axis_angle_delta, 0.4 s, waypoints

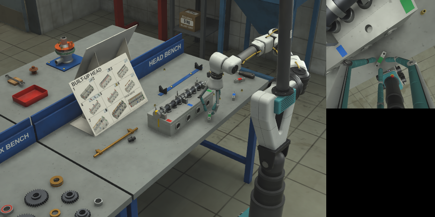R 454 -111 56, 8 5 -100, -83 -55 -10, 34, tips 0 -23 200, 20 12 200, -20 11 200. Base. Camera -777 1517 1388, 58 -60 -54, -72 -69 -2

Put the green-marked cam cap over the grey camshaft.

position: 0.0 -0.1 -3.5; rotation: -0.10 -0.26 0.96 1.7; gripper: 3.4; thumb: 0.0 0.0 0.0; index: 0.1 0.1 0.0; middle: 0.0 0.0 0.0
base: 0.0 0.0 0.0
